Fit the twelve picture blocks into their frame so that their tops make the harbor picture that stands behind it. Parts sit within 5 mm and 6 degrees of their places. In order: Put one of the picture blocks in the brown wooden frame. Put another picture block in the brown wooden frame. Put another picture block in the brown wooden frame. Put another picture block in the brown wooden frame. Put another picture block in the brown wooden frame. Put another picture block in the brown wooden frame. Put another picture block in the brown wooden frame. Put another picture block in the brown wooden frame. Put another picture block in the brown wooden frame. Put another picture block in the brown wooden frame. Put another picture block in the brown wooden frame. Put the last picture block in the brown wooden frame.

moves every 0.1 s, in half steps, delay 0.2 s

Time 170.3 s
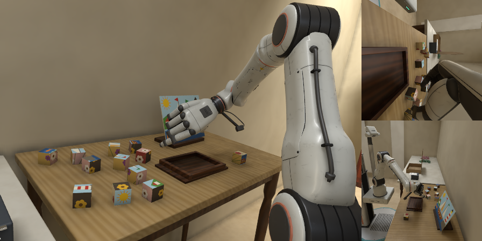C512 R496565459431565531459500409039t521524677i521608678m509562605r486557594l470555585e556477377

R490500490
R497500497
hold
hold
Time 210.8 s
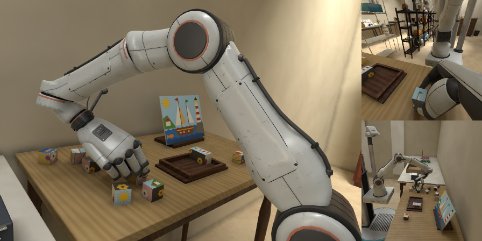C512 R477576421539581545575500434017t522540676i522595677m509562601r486557590l470556581e508489365

R508440504497492503500m500500496r500501496l500501497
R512428506497486503500m500500496r500501496l500501497
R516442510495478504500
R520468515493470503500m500500496r499501496l500501497
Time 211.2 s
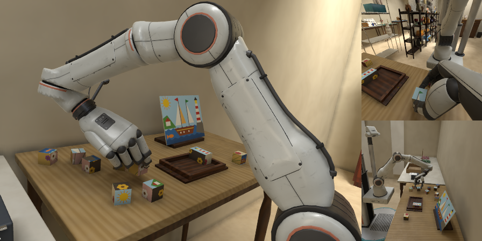C512 R478565422534582545580501440017t522540676i522595677m509562595r486558584l470558576e514484362

R525484518493466503500
R527490517493464503500m500501497r499502498l500501498
R524494517493464503500
R522494518490464503500m500501498r500502499
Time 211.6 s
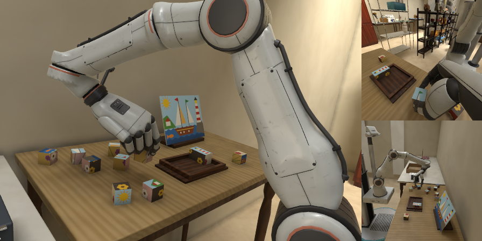C512 R482561426519586547592500461017t522540676i522595677m509563591r486559581l469559573e523477357

R522492518490464503500
R523490520491464502500
R525492518492464499500
R523492520492464499500
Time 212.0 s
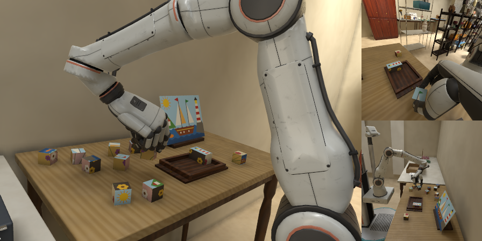C512 R486560430505590544599501488018t522540676i522595677m509564589r486560580l469559573e533472352

R523492520493464501500
R522492518493464501500
R522492518493464498500
R522492521496464498500
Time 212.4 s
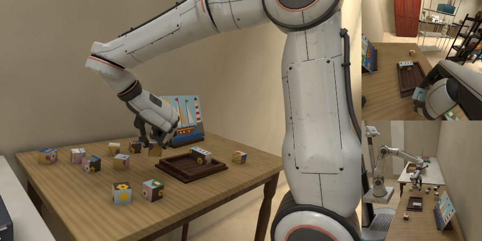C512 R490559434493592538599501515018t522540676i522595677m509564589r486560580l469559573e544469347

R522494521496464498500
R522494521496464498500
R522494521499464498500
R522494521499462498500
